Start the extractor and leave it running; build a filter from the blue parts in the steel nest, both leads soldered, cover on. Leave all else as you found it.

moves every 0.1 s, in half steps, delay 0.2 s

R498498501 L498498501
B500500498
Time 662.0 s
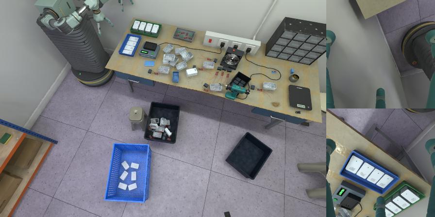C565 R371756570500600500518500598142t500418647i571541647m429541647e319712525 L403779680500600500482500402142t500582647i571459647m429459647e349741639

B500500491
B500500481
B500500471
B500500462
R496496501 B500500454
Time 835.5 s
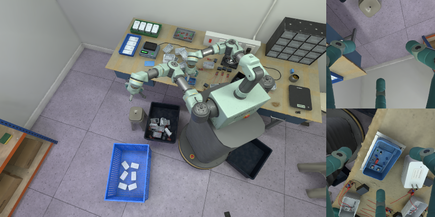C565 R556790459500600500529500596099t500442646i550529646m450529646e625724474 L448754401470594516478509403088t500552647i545474647m455474647e520725428

hold
hold
hold
hold
hold
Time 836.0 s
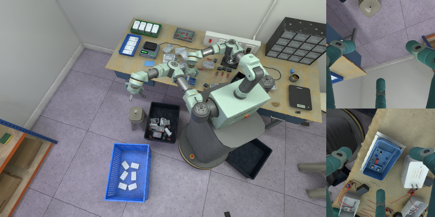C565 R556790459500600500529500596099t500442646i550529646m450529646e625724474 L448754401470594516478509403088t500552647i545474647m455474647e520725428

hold
hold
hold
hold
hold
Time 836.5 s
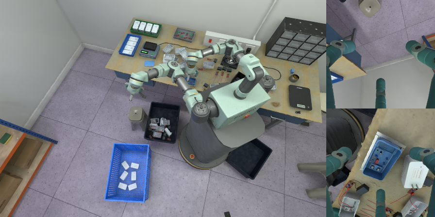C565 R556790459500600500529500596099t500442646i550529646m450529646e625724474 L448754401470594516478509403088t500552647i545474647m455474647e520725428

hold
hold
hold
hold
hold
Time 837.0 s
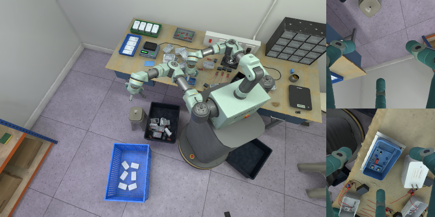C565 R556790459500600500529500596099t500442646i550529646m450529646e625724474 L448754401470594516478509403088t500552647i545474647m455474647e520725428

hold
hold
hold
hold
hold
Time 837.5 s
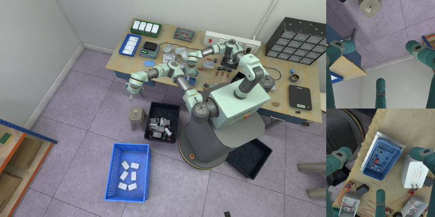C565 R556790459500600500529500596099t500442646i550529646m450529646e625724474 L448754401470594516478509403088t500552647i545474647m455474647e520725428

hold
hold
hold
hold
hold
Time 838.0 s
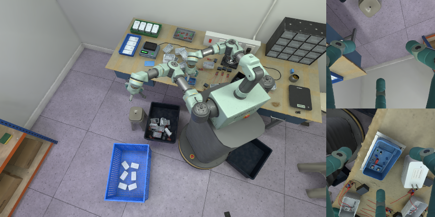C565 R556790459500600500529500596099t500442646i550529646m450529646e625724474 L448754401470594516478509403088t500552647i545474647m455474647e520725428

hold
hold
hold
hold
hold
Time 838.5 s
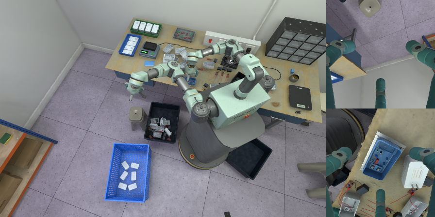C565 R556790459500600500529500596099t500442646i550529646m450529646e625724474 L448754401470594516478509403088t500552647i545474647m455474647e520725428

hold
hold
hold
hold
hold
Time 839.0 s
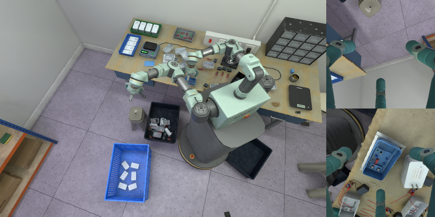C565 R556790459500600500529500596099t500442646i550529646m450529646e625724474 L448754401470594516478509403088t500552647i545474647m455474647e520725428

hold
hold
hold
hold
hold
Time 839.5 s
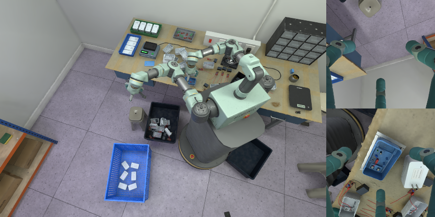C565 R556790459500600500529500596099t500442646i550529646m450529646e625724474 L448754401470594516478509403088t500552647i545474647m455474647e520725428

hold
hold
hold
hold
hold
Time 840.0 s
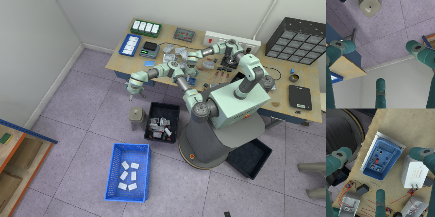C565 R556790459500600500529500596099t500442646i550529646m450529646e625724474 L448754401470594516478509403088t500552647i545474647m455474647e520725428

hold
hold
hold
hold
hold
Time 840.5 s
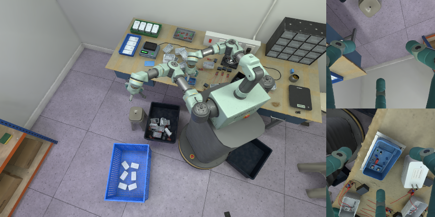C565 R556790459500600500529500596099t500442646i550529646m450529646e625724474 L448754401470594516478509403088t500552647i545474647m455474647e520725428

hold
hold
hold
hold
hold
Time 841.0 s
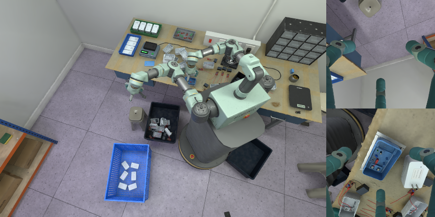C565 R556790459500600500529500596099t500442646i550529646m450529646e625724474 L448754401470594516478509403088t500552647i545474647m455474647e520725428

hold
hold
hold
hold
hold
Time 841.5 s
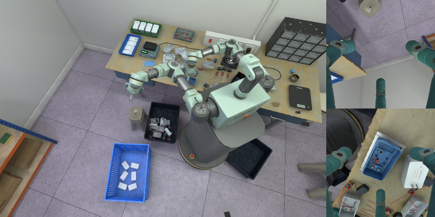C565 R556790459500600500529500596099t500442646i550529646m450529646e625724474 L448754401470594516478509403088t500552647i545474647m455474647e520725428

hold
hold
hold
hold
hold
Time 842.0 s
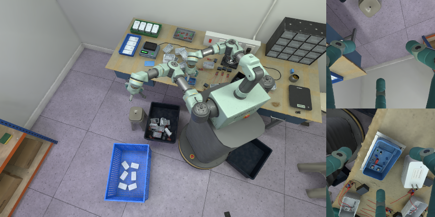C565 R556790459500600500529500596099t500442646i550529646m450529646e625724474 L448754401470594516478509403088t500552647i545474647m455474647e520725428

hold
hold
hold
hold
hold
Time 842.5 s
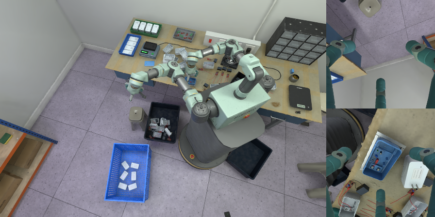C565 R556790459500600500529500596099t500442646i550529646m450529646e625724474 L448754401470594516478509403088t500552647i545474647m455474647e520725428

hold
hold
hold
hold
hold
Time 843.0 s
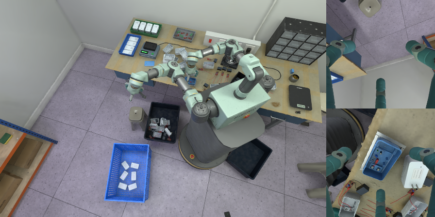C565 R556790459500600500529500596099t500442646i550529646m450529646e625724474 L448754401470594516478509403088t500552647i545474647m455474647e520725428

hold
hold
hold
hold
hold
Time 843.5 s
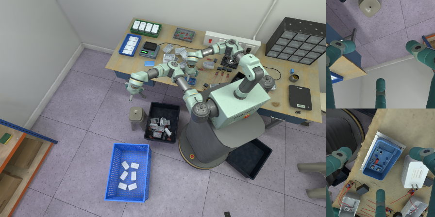C565 R556790459500600500529500596099t500442646i550529646m450529646e625724474 L448754401470594516478509403088t500552647i545474647m455474647e520725428

hold
hold
hold
hold
hold
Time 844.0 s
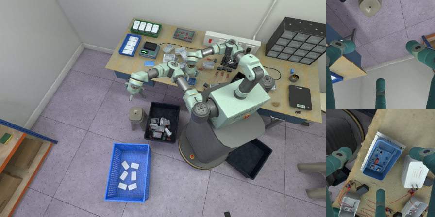C565 R556790459500600500529500596099t500442646i550529646m450529646e625724474 L448754401470594516478509403088t500552647i545474647m455474647e520725428

hold
hold
hold
hold
hold
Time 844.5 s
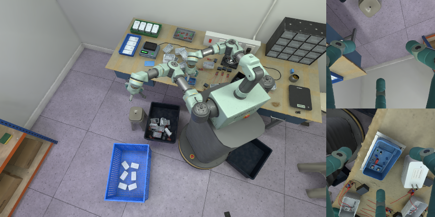C565 R556790459500600500529500596099t500442646i550529646m450529646e625724474 L448754401470594516478509403088t500552647i545474647m455474647e520725428

hold
hold
hold
hold
hold
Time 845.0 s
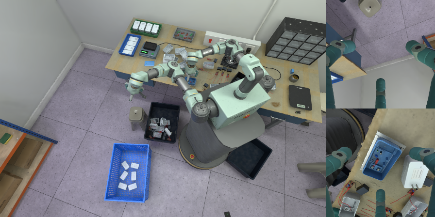C565 R556790459500600500529500596099t500442646i550529646m450529646e625724474 L448754401470594516478509403088t500552647i545474647m455474647e520725428

hold
hold
hold
hold
hold
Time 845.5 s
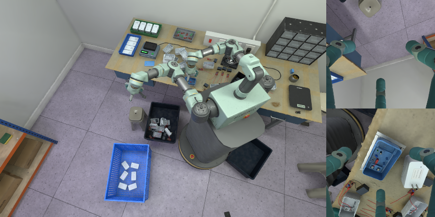C565 R556790459500600500529500596099t500442646i550529646m450529646e625724474 L448754401470594516478509403088t500552647i545474647m455474647e520725428

hold
R510500488494500496500t500494500i506503500m494503500
R518504474489500489500t500490500i509505500m491505500
R530508455480500482500
R536512442476500475500
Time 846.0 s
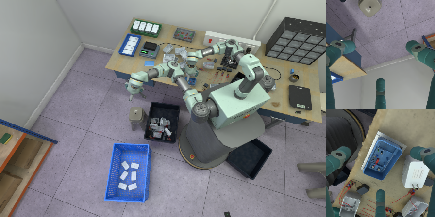C565 R557790457502600498529502596110t500437647i554531647m446531646e624725474 L448754401470594516478509403088t500552647i545474647m455474647e520725428

R536518444474500478500
R531524452480500480500
R521530471487500488500e493534492
R513534482
R506530493
